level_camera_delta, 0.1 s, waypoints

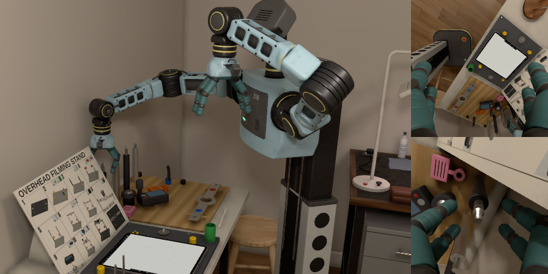R -346 653 1698, 0 100 0, -100 0 -8, 52, tips 18 -34 131, 19 34 131, -19 33 131, -19 -34 131. L 53 308 1261, 0 100 0, -95 0 -31, 112, tips 19 66 131, 19 -66 131, -19 -66 131, -19 66 131. Base. Camera 820, 1 29 96, 100 -4 0

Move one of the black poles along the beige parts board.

R500518500500501500499t500500500i500499500m500500500r500500500 L500500500500501500500 B500500500
